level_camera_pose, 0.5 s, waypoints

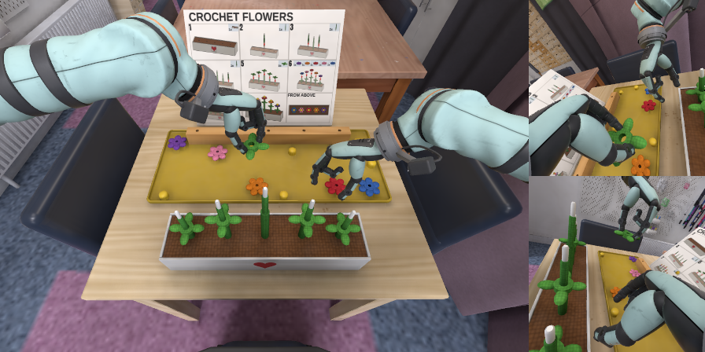R 120 378 246, -26 90 -35, -82 -1 57, 28, tips 13 12 105, 13 67 105, 5 37 62. L -23 310 294, 19 96 -21, -73 0 -68, 12, tips 13 -22 104, 13 -56 105, 5 -38 54. Base. Head 0 40. Camera 1253, 0 81 58, 100 0 0
R530595311474590465418499557028t500500500i500500500m500500500 L494578323519596479427500432012t500500500i500500500m500500500 B500500500 E500500

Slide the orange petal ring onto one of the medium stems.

R507605326485595472411499545027m500500499 L499561301519596480429499429000t500494499i501506499
